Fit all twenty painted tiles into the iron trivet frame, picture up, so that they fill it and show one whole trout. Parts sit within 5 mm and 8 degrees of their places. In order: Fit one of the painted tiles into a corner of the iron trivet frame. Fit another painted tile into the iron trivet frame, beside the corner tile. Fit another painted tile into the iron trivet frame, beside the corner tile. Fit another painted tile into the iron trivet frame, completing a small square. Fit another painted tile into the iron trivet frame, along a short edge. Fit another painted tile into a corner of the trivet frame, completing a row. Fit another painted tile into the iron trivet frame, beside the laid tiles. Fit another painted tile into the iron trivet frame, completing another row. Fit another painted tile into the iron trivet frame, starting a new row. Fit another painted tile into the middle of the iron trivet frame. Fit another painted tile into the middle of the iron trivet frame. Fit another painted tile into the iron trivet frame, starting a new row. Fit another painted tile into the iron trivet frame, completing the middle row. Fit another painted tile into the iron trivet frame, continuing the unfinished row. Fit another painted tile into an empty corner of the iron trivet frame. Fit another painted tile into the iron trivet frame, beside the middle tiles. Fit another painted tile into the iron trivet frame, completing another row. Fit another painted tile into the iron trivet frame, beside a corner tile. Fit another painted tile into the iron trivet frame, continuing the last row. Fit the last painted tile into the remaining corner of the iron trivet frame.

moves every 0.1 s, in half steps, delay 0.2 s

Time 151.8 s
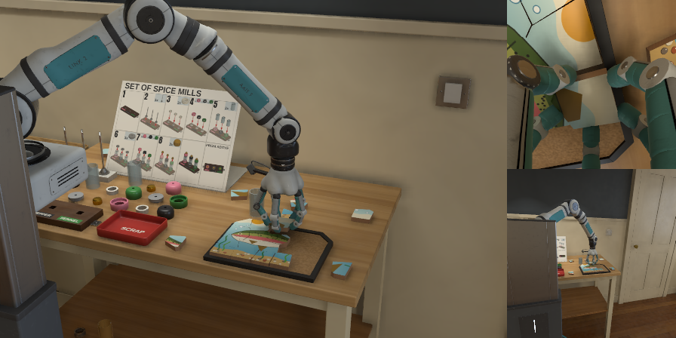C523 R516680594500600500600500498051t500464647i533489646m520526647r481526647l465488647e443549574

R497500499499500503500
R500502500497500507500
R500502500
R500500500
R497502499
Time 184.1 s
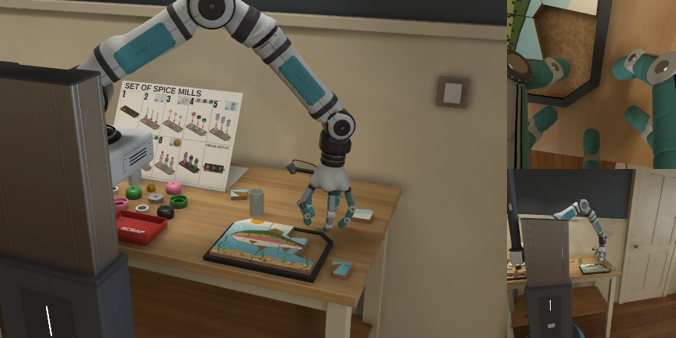C523 R546677595491600496585510552071t500456647i541487647m525535647r474535646l459487647e477546590

R567500566508412494500
R567504563507414493500
R563504561507416493500
R550506548505432494500
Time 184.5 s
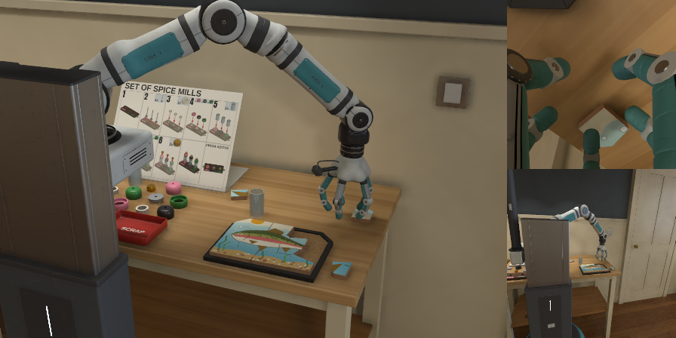C523 R562678610497600498533503594071t500456647i541487647m525535647r474535646l459487647e481557597

R531506532502456496500
R516504516502476496500
R503500505
hold
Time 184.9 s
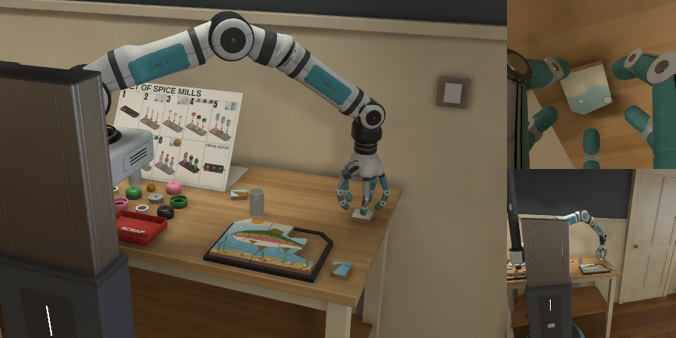C523 R570680618500600500496500600071t500456647i541487647m525535647r474535646l459487647e484565600

R497496499500500500500
hold
Rm500499500
R498508497t500504500i496501500m497497500r502497500l504501500
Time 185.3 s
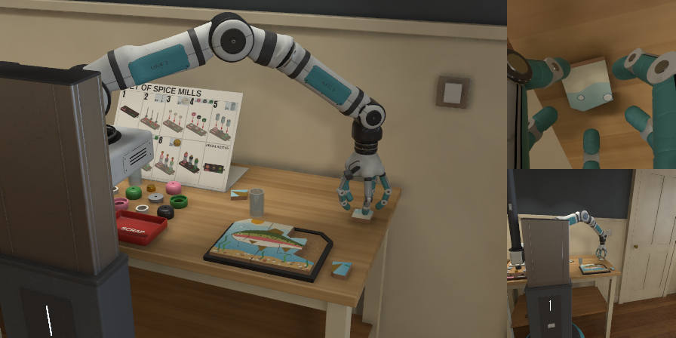C523 R570680618500600500495500600071t500456647i541487647m525535647r474535646l459487647e484565600

R498526497t500505500i495502500m497496500r503496500l505501500
R499534498t500505500m497496500l505501500
R497528499t500505500i495502500m497496500r503496500l505501500
R497516499t500505500i495501500m497496500r503496500l505502500
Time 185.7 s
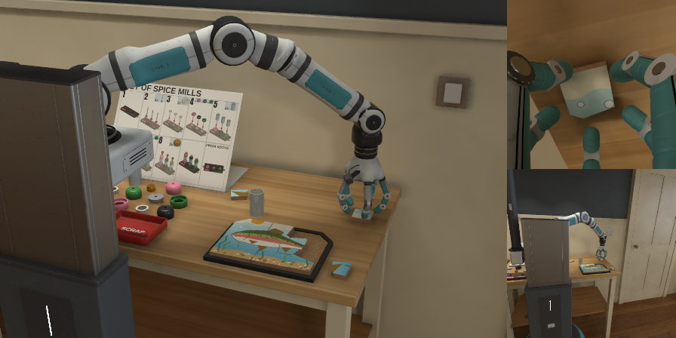C523 R570685618500600500495500600062t500461646i537488647m523531647r477532646l463488647e485568600

Rt500500501i495501500m497496500r503496500l505502500
Rt500499500i499500500m497496500r499500500l501501500
Rm497496500r499500500
Rt500502499i498500499m499499499r501498499l502501499
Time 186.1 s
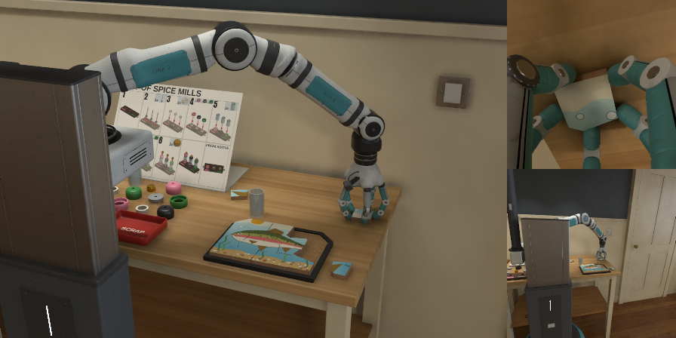C523 R570687618500600500495500600056t500462647i534489647m519527647r478531647l465489647e486570600

Rt500506499i493502498m497495498r504494498l507503498
Rt500509497i489503496m494492495r507490496l512504496
Rt500510497i486504495m492489495r508488495l514505495
Rm492490495
Ri488503496m492491496r507489496
R499488498i489502496
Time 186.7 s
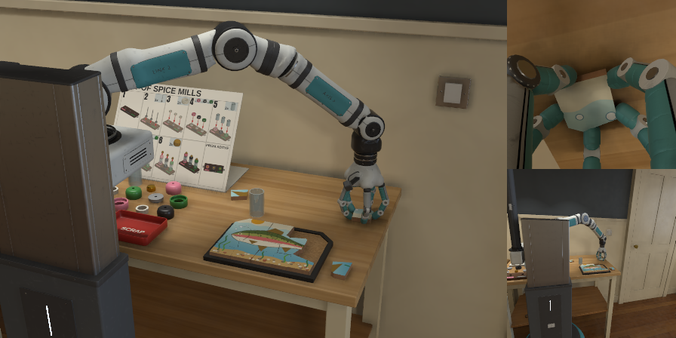C523 R570687618500600500495500600052t500465646i531491646m519525646r479529646l467489647e486570600

R499476498m492492496
R492466496500512500500
R483464490500532500500
R473468482500554500500
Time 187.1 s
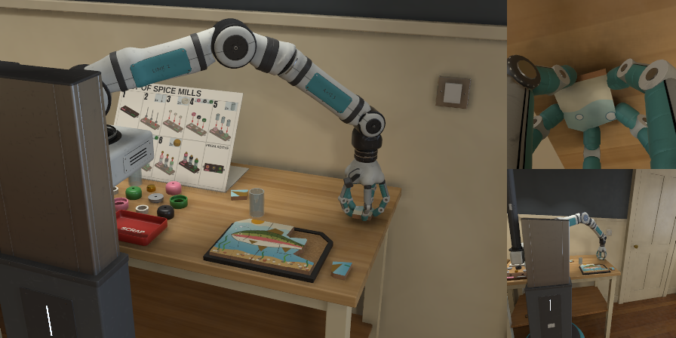C523 R570684618500600500497500600052t500465646i531491646m519525646r479529646l467489647e485568600

R463476474500572500500
R458482471500584500500
R457488469500588500500
R457492469500590500500i489500496m492493496r506488496l514505495
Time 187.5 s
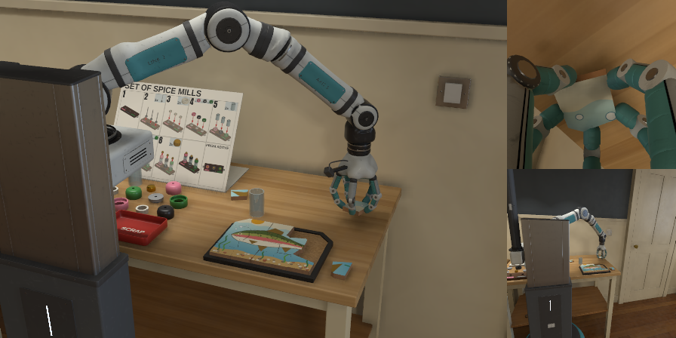C523 R563678613500600500549500587052t500465646i531491646m519525646r479529646l467489647e481556598

R458494471500590500500
R458494471500590500500
R455494470500590500500
R455496470501590502500
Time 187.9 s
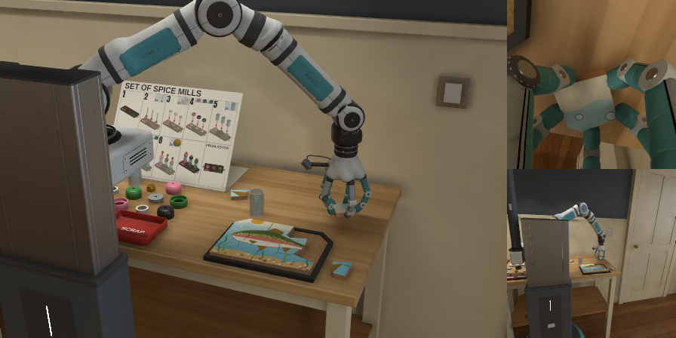C523 R554677606501600500593499536052t500465646i531491646m518525646r479529646l467489647e477548595

R457496469501590502500
R457496469498590501500
R458498471498590501500
R458500471500590500500m491494497
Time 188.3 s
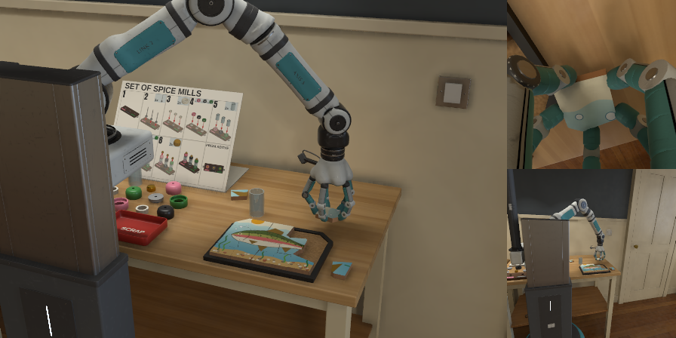C523 R545677599500600500595500467052t500465646i531491646m518525646r479529646l467489647e473542591

R458500471500588500500
R455502470500588500500
R455502470500590500500
R460502474500582500500
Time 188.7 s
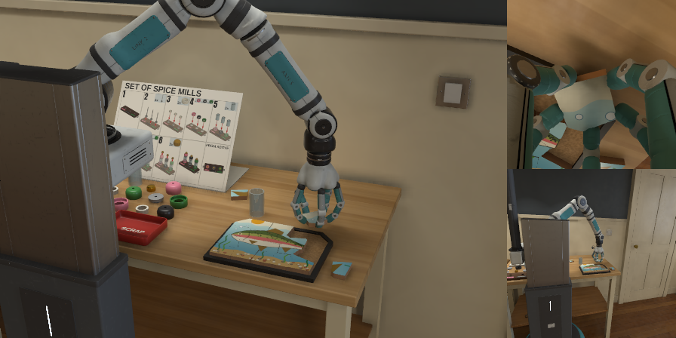C523 R537677594500600500560500420052t500465646i531491646m518525646r479529646l466489647e471538589

R468502478498566501500i489499497
R478506486498544501500
R488512493500522500500
R494510499
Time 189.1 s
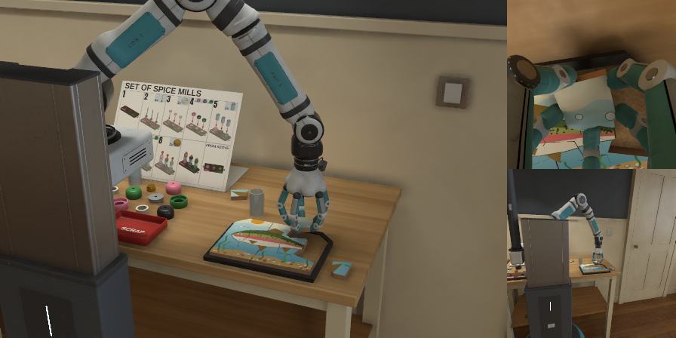C523 R529678588499600500507500400052t500465646i531491646m518525646r479529646l466489647e468535586

hold
hold
Rt500510496i489498496r507489495l513506494
hold
R499500498500502500500
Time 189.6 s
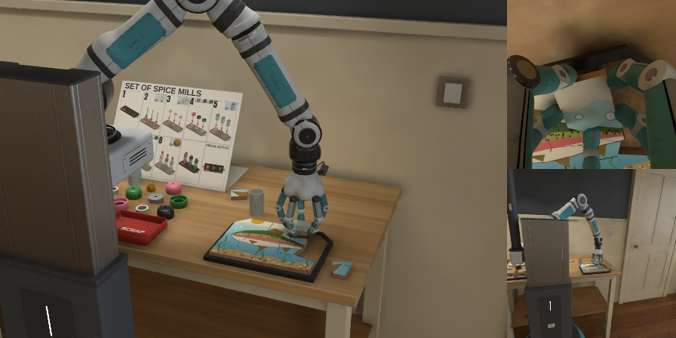C523 R528680588499600500501500400052t500465646i531491646m518525646r479529646l466489647e469535586

R500504500500506500500
R500506500
R498508501
R496504498
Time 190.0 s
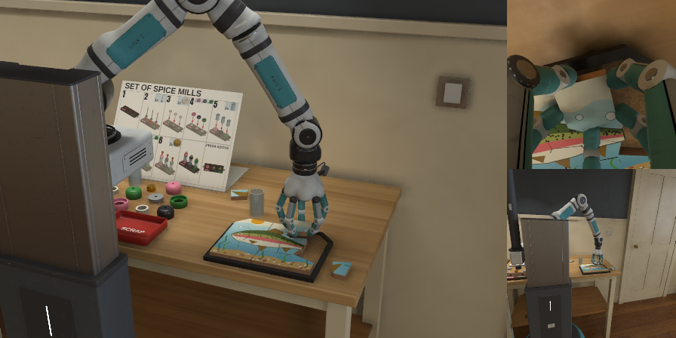C523 R529681588499600500499500400052t500465646i531491646m518525646r479529646l466489646e469536586

R493500497
R492498496
R491498494
R492498496
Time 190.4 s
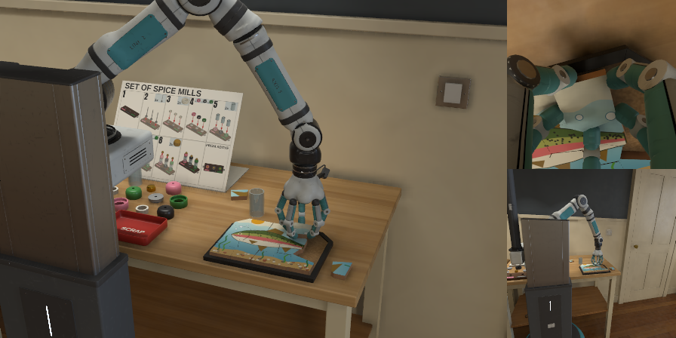C523 R528682588499600500499500400052t500465646i531491646m518525646r479529646l466489646e470537586

hold
hold
Rt500507498i493499498m494496497r505491497l509504497
Rt500502499i498500499m498499499r501497499l503501499
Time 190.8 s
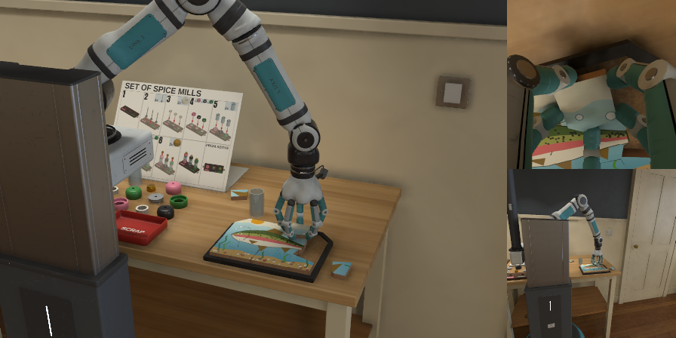C523 R527682587499600500499500400052t500465646i532490646m518525646r479529646l466489646e469536585

Rt500499500i501500500m500501500r500501500l499500500
hold
Ri500499500m500501500r499501500l499500500
Rt500499500i501499500m500501500l499500500
Rt500497500i503498500m502503500r498503500l497499500
Rt500495500i504498500m502504500r497504500l495499500
Rt500497500m502503500r497503500
Rt500500499r499501500l496499500
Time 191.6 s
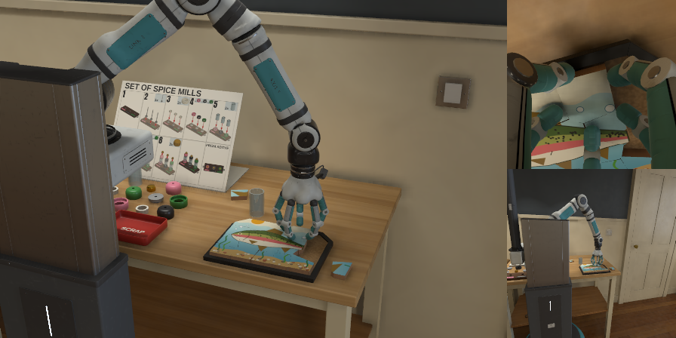C523 R527682587499600500499500400060t500460646i535489646m521528647r477532646l463488646e469536585

Rt500501500
hold
Rl501500500
hold
Ri499500500
R498496501t500501500m499499500l502501500
R498488501
R499478496500498500500i501499500m501502500r500499500
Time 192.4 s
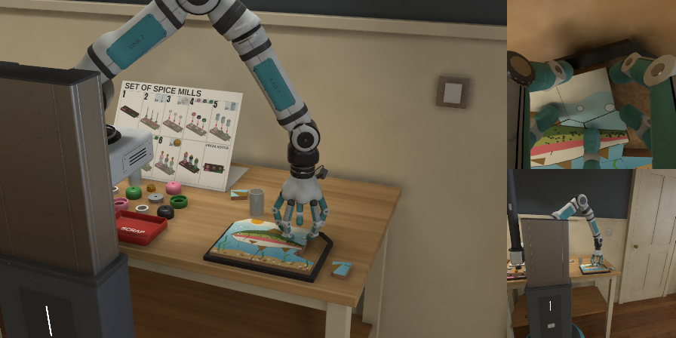C523 R527682587499600500499500400063t500460646i537489647m522530647r476534646l460487646e469536585

R506474484500488500500t500499500i502499500m502503500
R516478467500474500500
R531486443500454500500
R542492420500436500500m501501500
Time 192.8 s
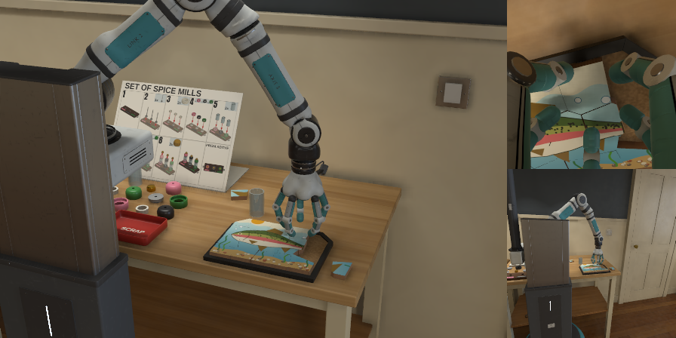C523 R529678585499600500506500400064t500460646i538488647m523531647r476533646l462488646e468534583

R551498407500428500500
R552502406500424500500
R550504410499424498500
R544506419499432498500
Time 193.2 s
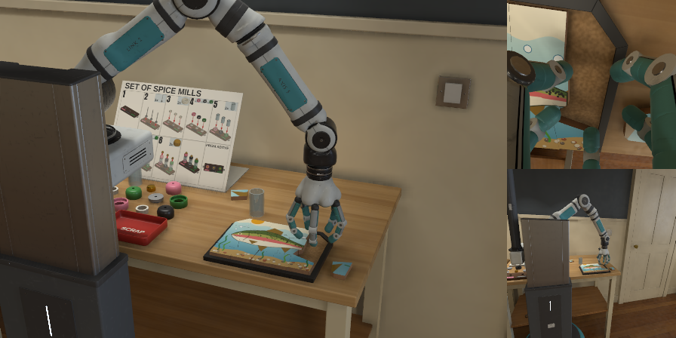C523 R537677569499600500545500411065t500460646i538488647m524532647r476533646l462488646e471538576

R531508443500452500500
R518510466500472500500
R507504485499488498500
R501500497499496498500
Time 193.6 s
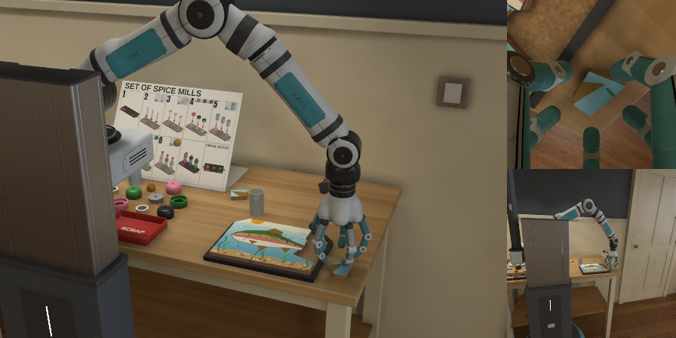C523 R548679551499600500583501445065t500460646i538488647m524533647r476533646l462488646e476547567

hold
hold
R497516502t500502500i498501500m498498500r501499500l501500500
R497534502t500505500i495501500m497496500r503497500l504501500
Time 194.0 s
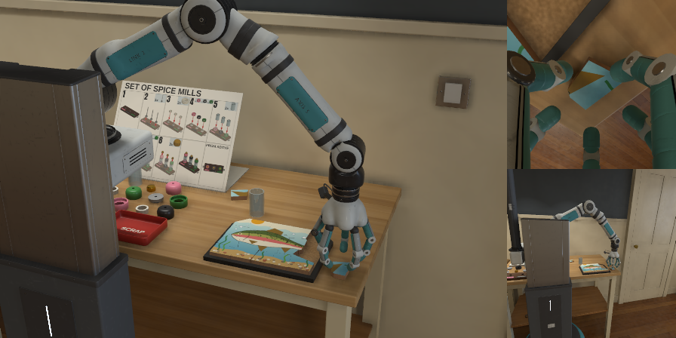C523 R548679550500600500585500448065t500460646i538488647m524533647r476533646l462488646e476547567

R498536501m497496500
R498526501t500505500i495501500m497495500r502497500l504501500
Rt500505500i495502500m497495500r502496500l504501500
Rt500505500m497495500r502497500l504501500
